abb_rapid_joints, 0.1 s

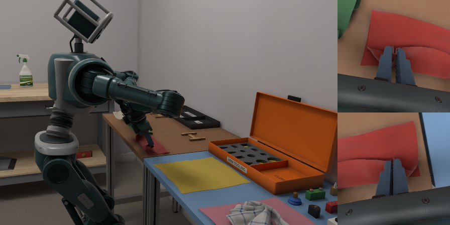R joints 78 42 -109 144 38 -89 -72, 319 -129 45, 44 1 -90, -1 -100 -2, 2. L joints 79 18 -106 132 44 -95 -63, 323 34 45, 46 -1 -89, -1 -100 0, 8. Torso joints 364. Base. Camera -178 -1504 526, 38 90 -23, 92 -38 3
T_ROB_R: MoveAbsJ [78.2,41.9,-108.6,143.6,38.0,-88.6,-72.3], vmax, fine, tool0;
T_ROB_R: g_MoveTo 2.0;
T_ROB_L: MoveAbsJ [78.8,18.5,-106.4,132.0,44.1,-95.0,-63.3], vmax, fine, tool0;
T_ROB_L: g_MoveTo 8.2;
Set_torso [363.8];
Set_base [0.0,0.0,0.0];

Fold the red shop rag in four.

T_ROB_R: MoveAbsJ [76.9,41.0,-111.6,143.8,33.2,-89.0,-70.0], vmax, fine, tool0;
T_ROB_R: g_MoveTo 0.0;
T_ROB_L: MoveAbsJ [77.3,17.5,-108.6,131.8,41.1,-95.4,-61.7], vmax, fine, tool0;
T_ROB_L: g_MoveTo 4.5;
Set_base [0.0,0.3,0.0];
